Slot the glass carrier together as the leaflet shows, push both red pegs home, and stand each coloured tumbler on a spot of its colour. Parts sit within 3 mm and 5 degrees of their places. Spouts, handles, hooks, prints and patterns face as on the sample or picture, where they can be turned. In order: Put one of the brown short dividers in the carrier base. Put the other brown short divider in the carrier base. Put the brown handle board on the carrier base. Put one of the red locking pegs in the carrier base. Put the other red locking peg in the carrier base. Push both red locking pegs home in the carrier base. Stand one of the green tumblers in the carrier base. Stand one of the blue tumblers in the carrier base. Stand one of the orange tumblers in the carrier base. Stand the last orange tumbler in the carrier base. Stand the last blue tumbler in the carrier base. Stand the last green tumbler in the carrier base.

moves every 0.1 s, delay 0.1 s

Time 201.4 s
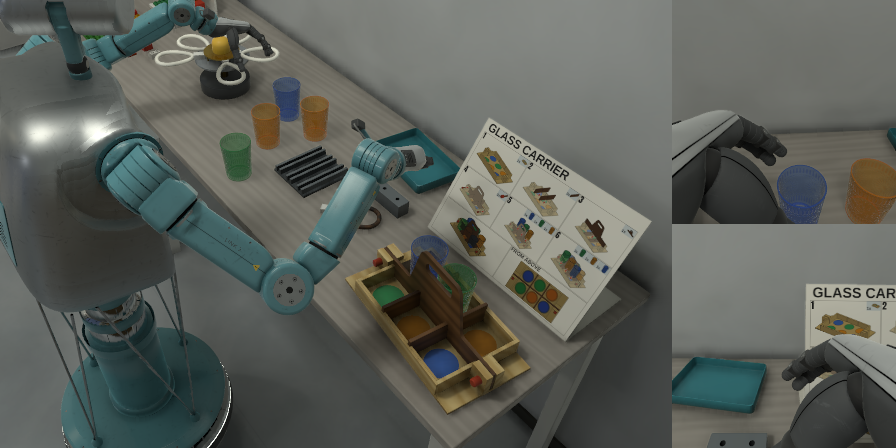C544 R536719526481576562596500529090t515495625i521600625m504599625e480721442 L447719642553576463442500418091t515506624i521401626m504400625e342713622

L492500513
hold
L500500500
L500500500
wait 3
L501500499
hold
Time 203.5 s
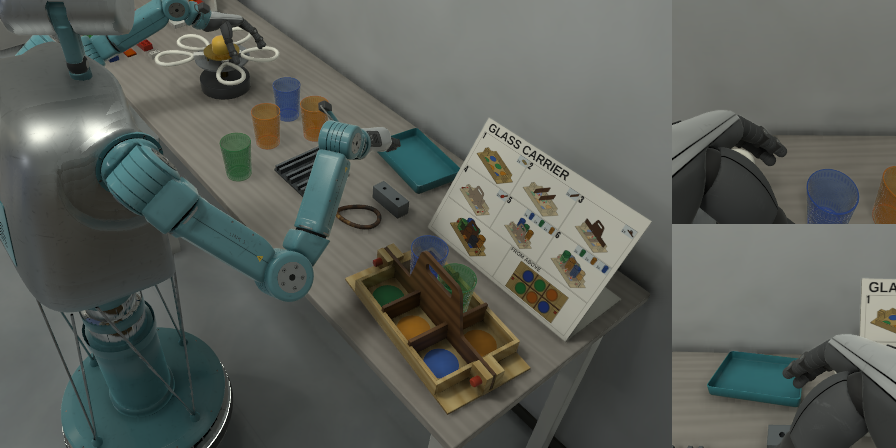C544 R515722549480577561595500531096t515491624i521603625m504603625e477728458 L445719646554577465446500416091t515506624i521401626m504400625e341712622

R464505540499498500500
R464505539
R464505539
R464505539500499500500
R464505540500498500500e489500533
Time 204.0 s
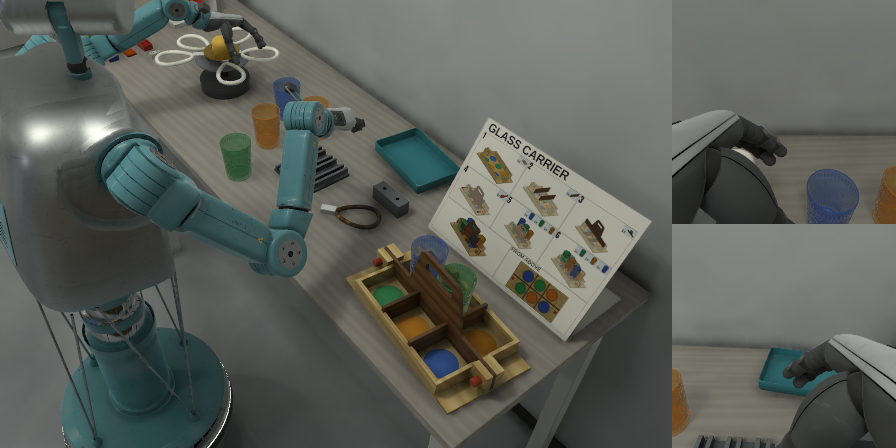C544 R497725570479578559594500533096t515491624i521603625m504603625e472731476 L445719646554577465446500416091t515506624i521401626m504400625e341712622

R464505540e498492528
R464505540500499500500e505484525
R465505539499499500500e506480526
R465505539e497485531
R464505539500498500500e486492534
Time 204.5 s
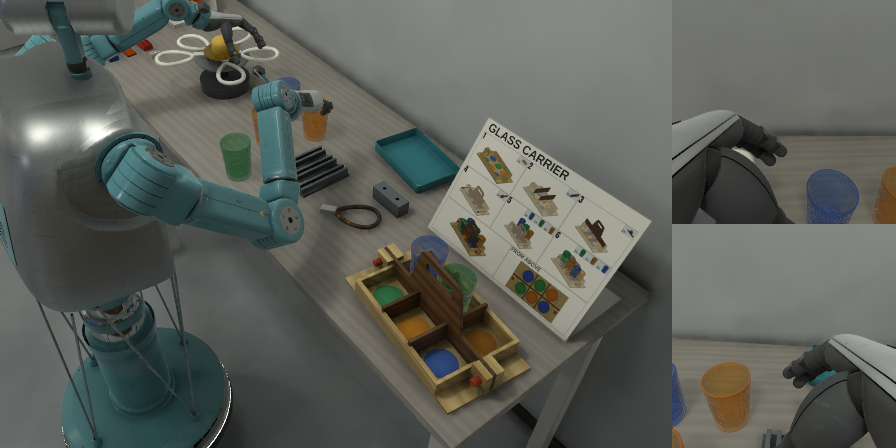C544 R478727591478579558593500536096t515491624i521603625m504603625e472724491 L445719646554577465446500416091t515506624i521401626m504400625e341712622

R465507538e479495534
R468509535500499499500e482492530
R478515523e492493517
R491520511e497499504
R498515502
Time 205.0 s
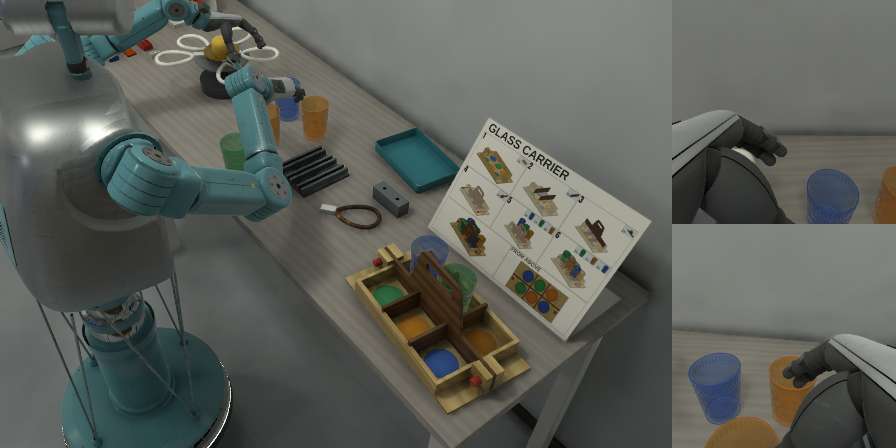C544 R463733608477579557593500537096t515491624i521603625m504603625e465721503 L445719646554577465446500416091t515506624i521401626m504400625e341712622

R500506500
hold
hold
hold
hold
hold
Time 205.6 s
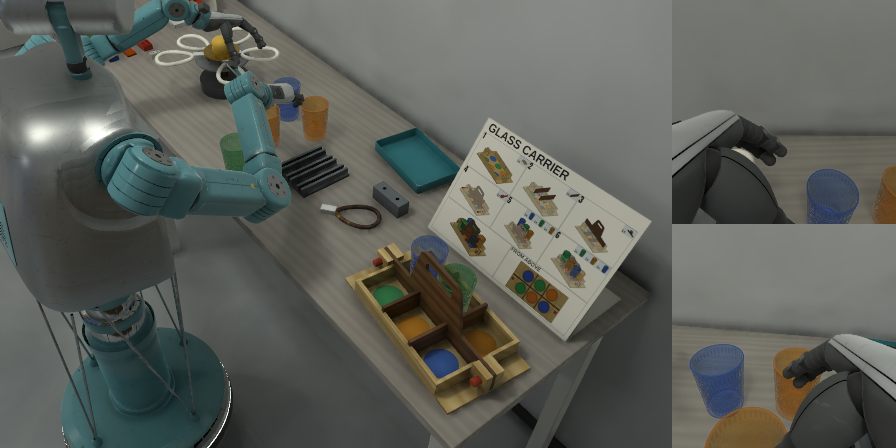C544 R463736608477579557593500537096t515491624i521603625m504603625e465721503 L445719646554577465446500416091t515506624i521401626m504400625e341712622

R500500499
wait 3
R491503501e501497502
R483506503e502495504
R485512505e502494504
R493518506e502495503
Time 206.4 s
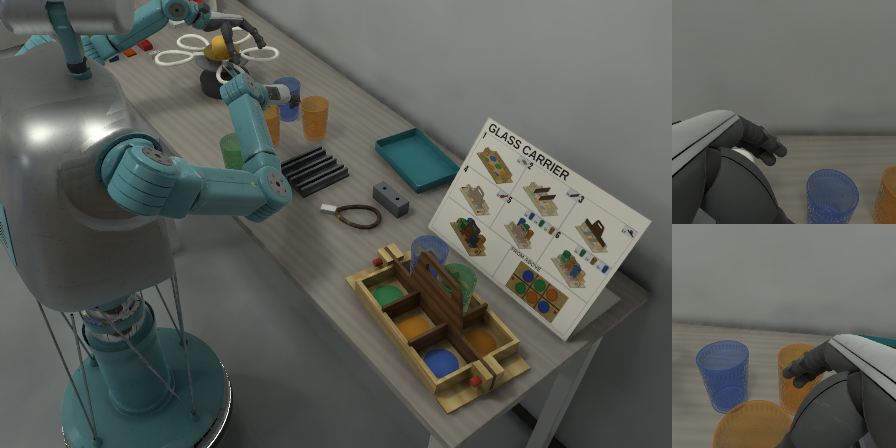C544 R459738609477579557593500537096t515491624i521603625m504603625e466720504 L445719646554577465446500416091t515506624i521401626m504400625e341712622

R497519506e500497502
R498517505e500498502
R499510504e500498502
hold
R500500500
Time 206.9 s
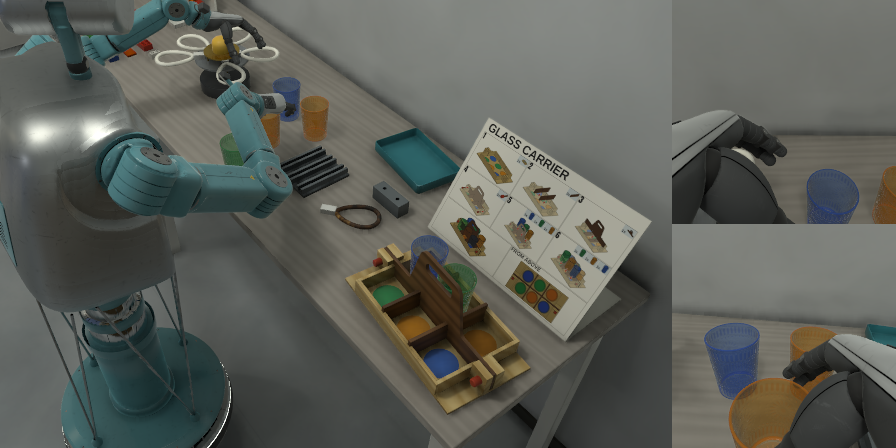C544 R457746611477579557593500537096t515491624i521603625m504603625e466719505 L445719646554577465446500416091t515506624i521401626m504400625e341712622

hold
hold
Rt500508501i500495500m500494500
Rt500514501i500489500m500488500
Ri500489500m500488500
Rt500501500i500501500m500499500
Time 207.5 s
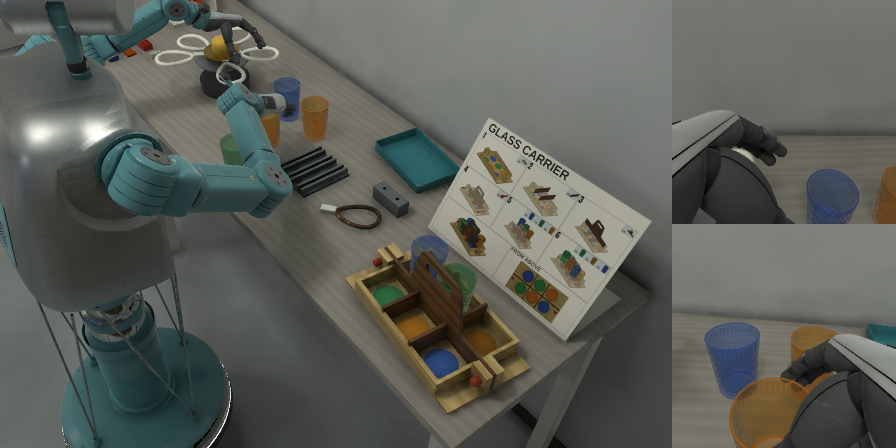C544 R457745611477579557593500537075t515502625i521592625m504592625e466719505 L445719646554577465446500416091t515506624i521401626m504400625e341712622

Rt500503500i500500501m500501500
Rt500512500i500493501m500496500
Rt500518500i500487500m500493500
hold
Rt501515500i500490500m500495500
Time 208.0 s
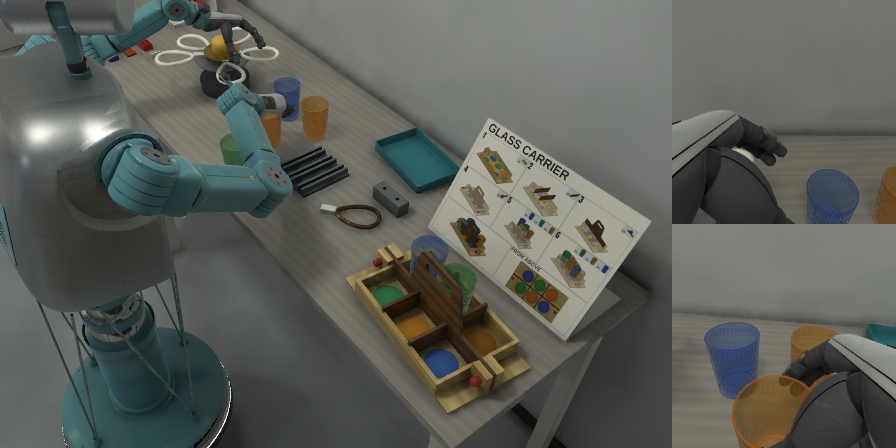C544 R457746611477579557593500537070t515506625i521591626m504591625e466719505 L445719646554577465446500416091t515506624i521401626m504400625e341712622

Rt501515499
hold
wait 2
R500489500t501512500i500492500e507491502
R500477500t501511500m501496500e512482504
R500468500t501510500i500493500e512480506
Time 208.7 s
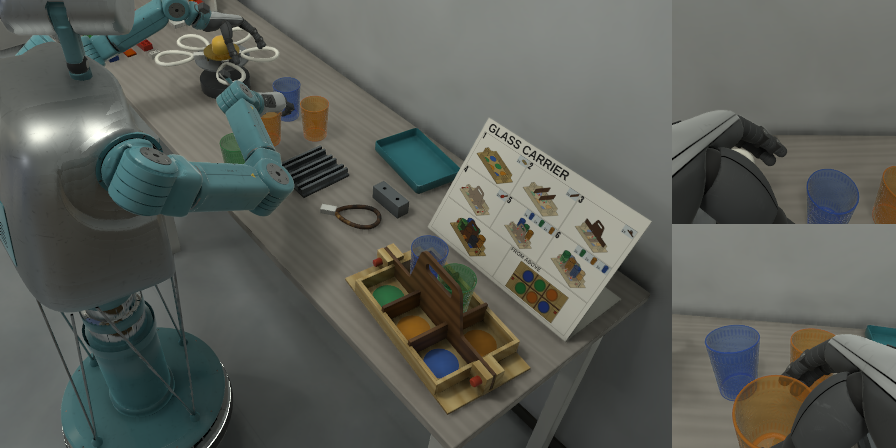C544 R457741611477579557593500537070t515506625i521591625m504591625e468715506 L445719646554577465446500416091t515506624i521401626m504400625e341712622

R500465499t501509500i499494501m500497500e508483506
R500469500e505486505
R500477500
R500487500t501511500i500492500
Rt501513500i500491500m501496500
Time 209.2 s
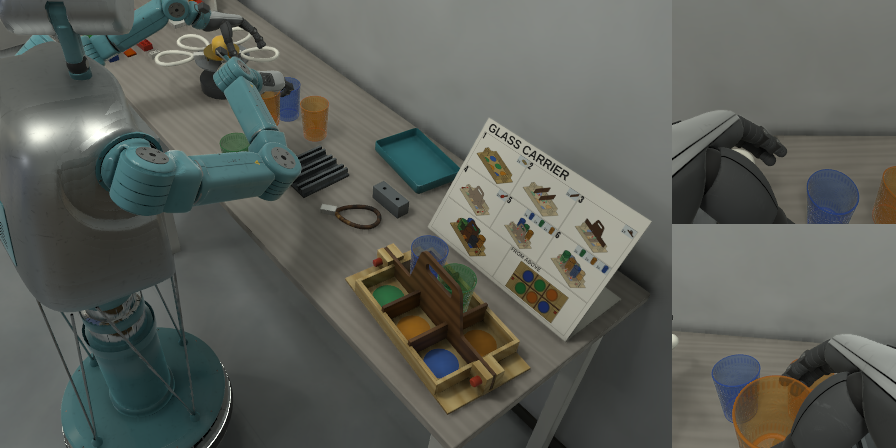C544 R457728611477579557593500537070t515506624i521591626m504591625e471709508 L445719646554577465446500416091t515506624i521401626m504400625e341712622

Rm501495500
hold
Rt501512500i500492500m500496499
Rt501511500i500493500 B500496500
B500486500
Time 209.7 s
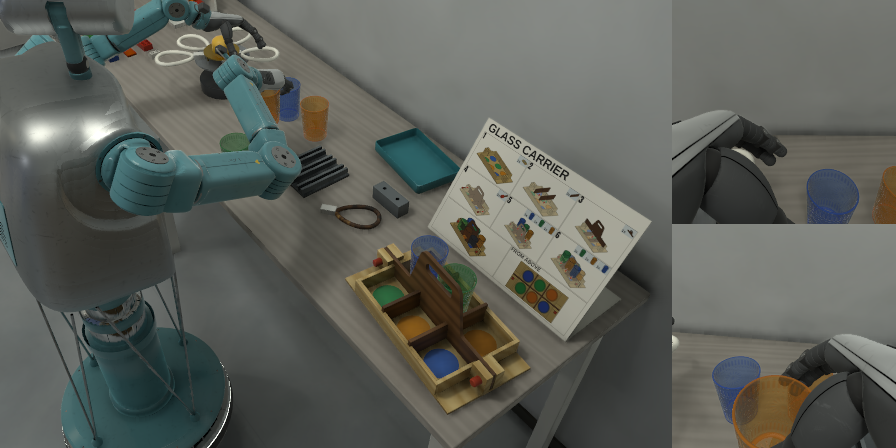C544 R457728611477579557593500537070t515506625i521591625m504590625e471709507 L445719646554577465446500416091t515506624i521401626m504400625e341712622

Rt501510500i500494500m500497500 B500473500
Rt502509500 B500460500
Rt502508500i499495500 B500450500
Ri499495501m500497500 B500443500
Rt501507500m500498500 B501440500
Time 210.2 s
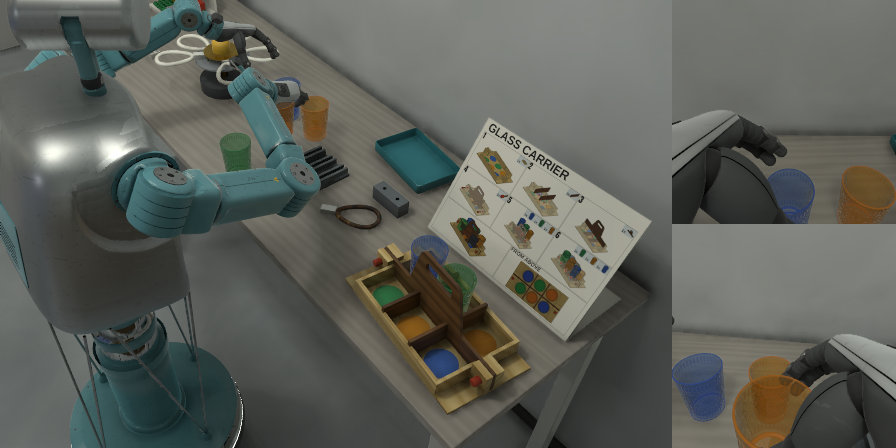C544 R471728593477579557593500537071t516505624i521591625m504590625e484709489 L459719628554577465446500416091t515506624i521401626m504400625e355712604

Rt500507500i500495501 B501442500
Rt500509500i500494500 B500447500
Rt500511500i500493500m501497500 B500455499
Rt501512500 B500466500
Rt501511500 B500479500
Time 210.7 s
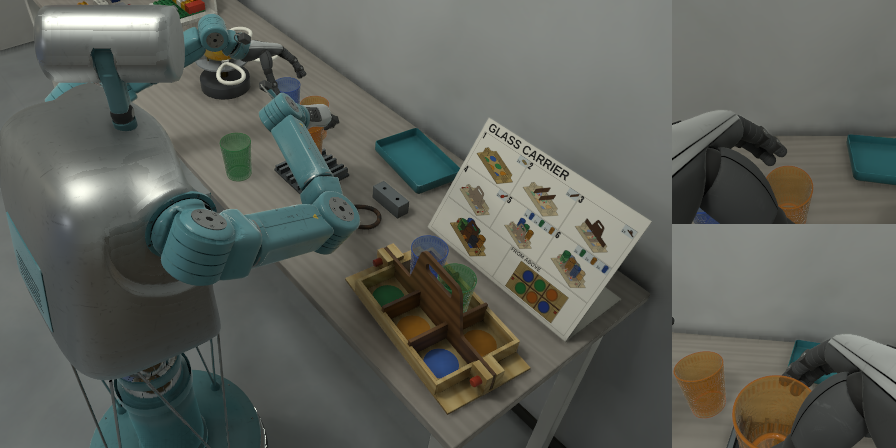C544 R488728571477579557593500537071t515505624i521591625m504591625e501709468 L476719606554577465446500416091t515506624i521401626m504400625e372712582

Rt501510500m500497500
Rt501509500
Ri500494500
hold
Rt501508500i500495500
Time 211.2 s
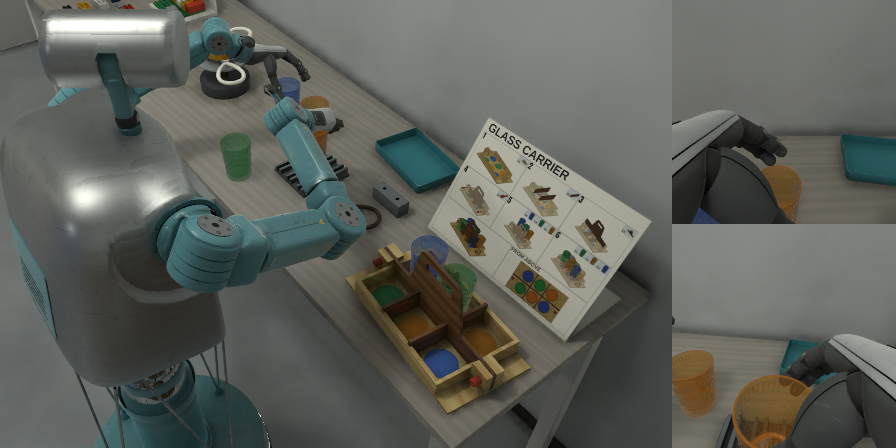C544 R489728570477579557593500537071t515505624i521591625m504591625e502709466 L476719605554577465446500416091t515506624i521401626m504400625e373712581

Ri500495501
Rt501507500m500498500
Ri500495501
Rt502508500
Rt502511500i500493500m500497500
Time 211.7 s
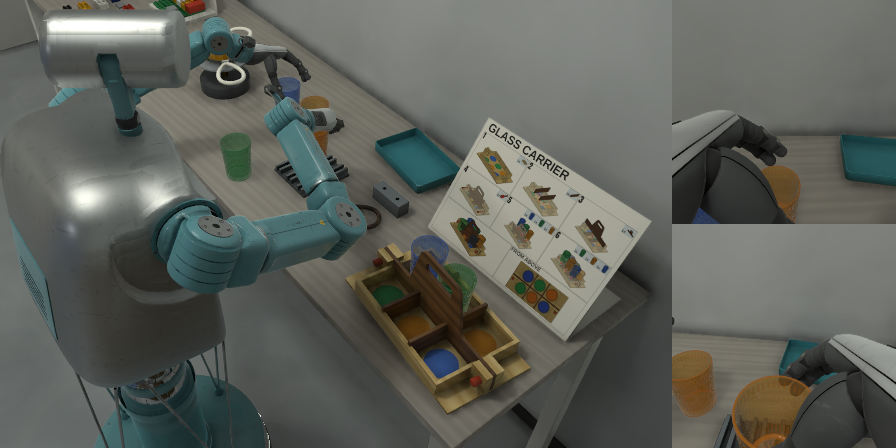C544 R489728570477579557593500537071t515505624i521591626m504591625e502709466 L477719605554577465445500416091t515506624i521401626m504400625e373712581

Rt502512500m500496500
R505492497500499500500t501513500i499491500m500495500
R513480493500498500500t501512500i499492500
R521467488500498500500t501511500i500493500m501496500
R526460485500497500500t501510500i500494500
